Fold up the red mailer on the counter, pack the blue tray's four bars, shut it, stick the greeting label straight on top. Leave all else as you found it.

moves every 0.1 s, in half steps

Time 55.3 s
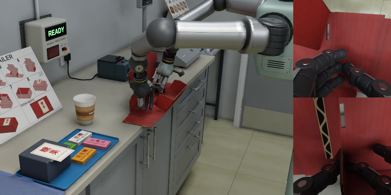C522 R523671694482598509460501408000t500494644i523554646m500509642r477537647e591567724 L502668634514592537465539415000t500508645i523498646m500494647r477498646e514569545

L455498450529504507500t500498499
L457498464531504511500
L458500476531502515500
L455500490526502519500
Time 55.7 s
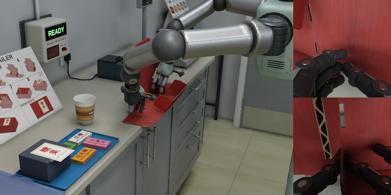C522 R523671694482598509460501408000t500494644i523554646m500509642r477537647e591567724 L493667627508583555459553425000t500508645i523498646m500494647r477498646e518574527

L448500499522502518500e508516479
L437500510516502518500e500510504
L430502520510500517500e494512522
L435502530511500515500e489514533
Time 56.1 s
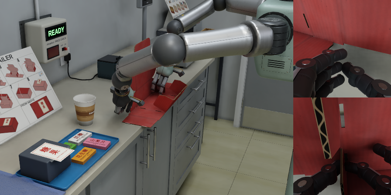C522 R523671694482598509460501408000t500494644i523553646m500509642r477537647e591567724 L477667630497575566450556434000t500508645i523498646m500494647r477498646e518576526

L448502535513502511500e489520535
L472502538520506506500
L501504536524510498500
L524504526521508494500
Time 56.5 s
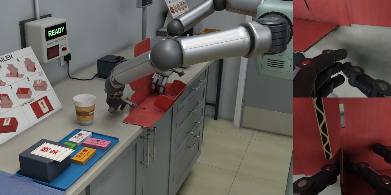C522 R523671694482598509460501408000t500494644i523554646m500509642r477537647e591567724 L472668637499566575446562444000t500508645i523498646m500494647r477498646e517582531

L537502512515506493500
L548500500511504493500
L553502495506502497500
L553504497505500511500
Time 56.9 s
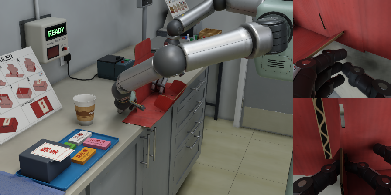C522 R523671694482598509460501408000t500494644i523554646m500509642r477537647e591567724 L483668638503560580446569451000t500508645i523498646m500494647r477498646e519585526

L550504501504500520500
L552502507500496522500
L549500513494494520500
L549502517489492513500
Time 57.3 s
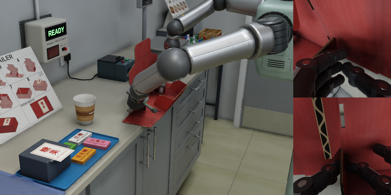C522 R523671694482598509460501408000t500494644i523554646m500509642r477537647e591567724 L493669639491561579438559448000t500508645i523498645m500494647r477498646e522586520

L546500518482490504500e488482519
L538498522474488498500
L528496523468486495500m500503499
L522496524467486493500
